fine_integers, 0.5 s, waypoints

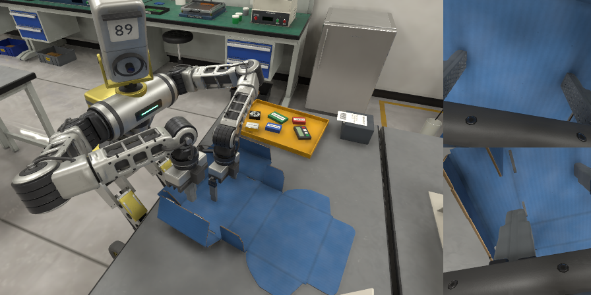R 410 -154 124, 7 0 -100, -1 100 0, 0. L 408 11 15, 1 0 -100, -1 100 0, 110. Base. Camera 752 -517 702, -43 64 -64, 83 56 1
40978,-15425,12400,-92,30683,-63,0,40778,1124,1483,-235,31333,-6,10995,0,0,0

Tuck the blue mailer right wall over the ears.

52376,-15483,12826,-101,29426,-76,29,40610,1187,392,-117,31430,-78,11000,8,-4,0
